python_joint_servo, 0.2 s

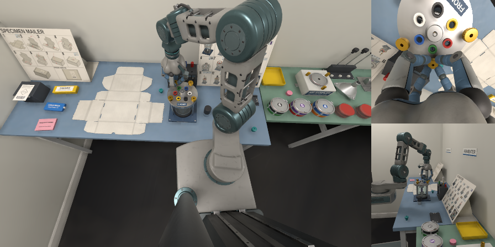R joints 9 -48 7 114 0 59 -37, 484 184 198, 0 0 -100, 23 97 0, 20, tips 0 -20 156, 19 0 157, 0 19 157, -19 0 157. Torso joints 589. Base. Camera -1 160 757, 40 -3 -92, -6 -100 0
arm.servo_j([0.164, -0.845, 0.130, 1.981, 0.000, 1.028, -0.654])
arm.gripper.move(0.020)
arm.move_thumb(0.000, -0.020, 0.156)
arm.move_index(0.019, 0.000, 0.157)
arm.move_middle(0.000, 0.019, 0.157)
arm.move_ring(-0.019, 0.000, 0.157)
torso.move(0.589)
base.move(0.000, 0.000, 0.000)

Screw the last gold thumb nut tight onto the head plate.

arm.servo_j([0.106, -0.767, 0.100, 2.018, 0.002, 1.021, -0.152])
arm.gripper.move(0.005)
arm.move_thumb(0.000, -0.007, 0.150)
arm.move_index(-0.001, 0.000, 0.145)
arm.move_middle(0.000, -0.004, 0.144)
arm.move_ring(0.002, 0.000, 0.145)
